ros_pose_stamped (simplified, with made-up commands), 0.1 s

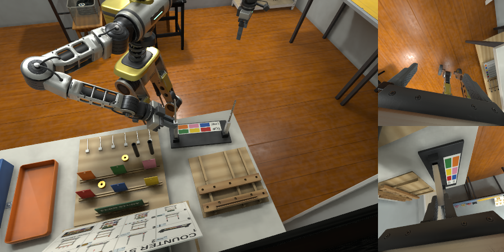R 346 -339 150, 64 39 -67, -52 85 0, 15. L 444 278 253, 0 0 -100, 0 -100 0, 110. Base. Camera 599 -798 898, -21 53 -83, 91 41 3
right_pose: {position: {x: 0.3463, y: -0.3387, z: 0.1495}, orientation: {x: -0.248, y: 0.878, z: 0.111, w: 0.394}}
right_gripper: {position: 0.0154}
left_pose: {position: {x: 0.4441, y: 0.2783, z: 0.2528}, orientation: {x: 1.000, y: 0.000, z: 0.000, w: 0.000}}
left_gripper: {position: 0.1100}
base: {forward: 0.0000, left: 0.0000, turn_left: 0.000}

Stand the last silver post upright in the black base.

right_pose: {position: {x: 0.3453, y: -0.3383, z: 0.1434}, orientation: {x: -0.247, y: 0.876, z: 0.111, w: 0.399}}
right_gripper: {position: 0.0004}
base: {forward: -0.0002, left: 0.0000, turn_left: 0.000}
